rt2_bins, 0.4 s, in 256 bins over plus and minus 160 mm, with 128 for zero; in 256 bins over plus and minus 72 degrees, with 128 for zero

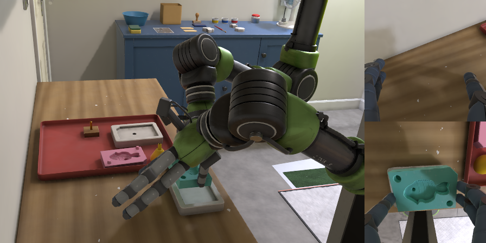R 421 -33 75, 6 -4 -100, 8 -100 5, 97, tips 0 -57 146, 12 57 147, -12 57 147. L 569 161 167, 74 -9 -67, -34 -91 -25, 126, tips 0 75 145, 12 -74 147, -12 -74 147. Base. Camera 649 675 532, -24 -87 -43, -97 24 6

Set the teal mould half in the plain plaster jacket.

0 122 133 118 130 130 126 87 128 128 128 128 128 128 128 128 128 128 128 128 128 128 128 0 128 128 128 128 128 128 128 128 128 128 128 128
